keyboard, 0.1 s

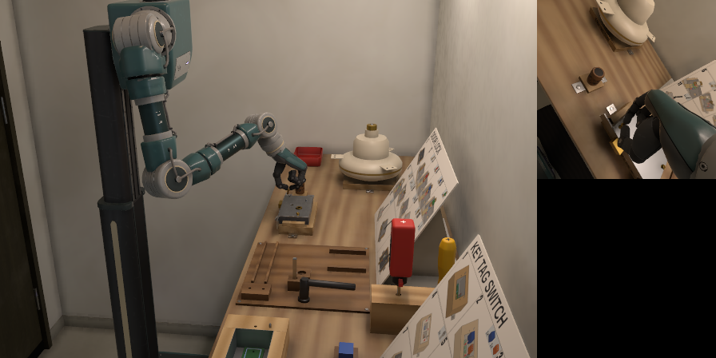R 49 635 1617, -8 99 -8, 95 10 29, 0, tips 18 36 107, 19 54 109, 6 45 63, -10 43 55, -22 42 51. Base. Camera 693, -1 35 94, 100 2 0

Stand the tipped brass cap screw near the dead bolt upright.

> f1 i2 e1 j2
